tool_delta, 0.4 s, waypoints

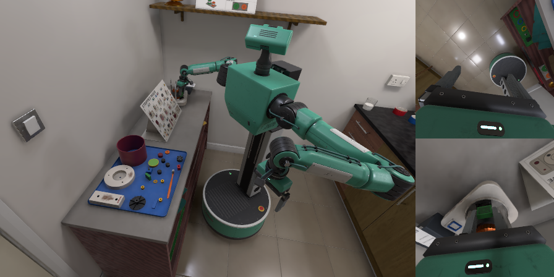R -175 796 1584, -13 99 7, -49 0 -87, 35. L 245 586 419, 0 100 0, -53 0 85, 110. Base. Camera 900, 4 63 77, 100 -7 0

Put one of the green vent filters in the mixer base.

R500498506500500499465 L500500500 B500500500
